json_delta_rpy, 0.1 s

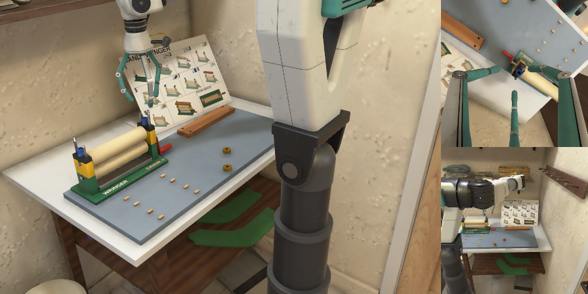R 607 -119 225, -1 -1 -100, -9 100 -1, 72, tips 0 -43 199, 36 21 200, -37 21 199. Base. Camera -306 624 706, 56 -67 -49, -77 -63 -3

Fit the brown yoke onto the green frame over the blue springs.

{"arm": {"position": {"x": 0.7, "y": -13.0, "z": -6.3}, "rotation": {"roll": 0.0, "pitch": 0.0, "yaw": 3.4}, "grip": 0.54}}
